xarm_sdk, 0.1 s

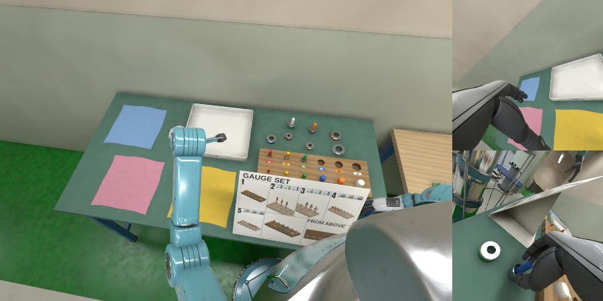R 88 -425 890, 6 4 -100, 74 66 7, 30, tips 15 24 124, 21 70 125, 4 70 125. L 559 83 1191, 0 0 -100, -100 0 0, 96, tips 15 12 123, 21 -106 124, 4 -106 125. Base. Camera 159 185 1834, 44 -27 -86, -55 -83 -2
right.set_servo_cartesian([88.0, -424.6, 890.1, 175.9, 0.5, 131.7])
right.set_gripper_position(267)
right.move_thumb(15.3, 24.4, 124.1)
right.move_index(21.3, 69.6, 125.1)
right.move_middle(4.0, 69.6, 124.9)
left.set_servo_cartesian([558.8, 83.3, 1191.1, 179.9, 0.0, -90.0])
left.set_gripper_position(850)
left.move_thumb(15.1, 12.0, 123.1)
left.move_index(21.2, -105.6, 124.2)
left.move_middle(4.1, -106.2, 125.3)
base.move(0.0, 0.0, 0.0)

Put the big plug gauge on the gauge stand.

right.set_servo_cartesian([87.8, -424.7, 890.0, 176.0, 0.5, 131.7])
right.set_gripper_position(253)
right.move_thumb(15.3, 26.8, 124.1)
right.move_index(21.3, 67.6, 125.1)
right.move_middle(4.0, 67.6, 124.9)
base.move(0.1, 0.1, 0.0)
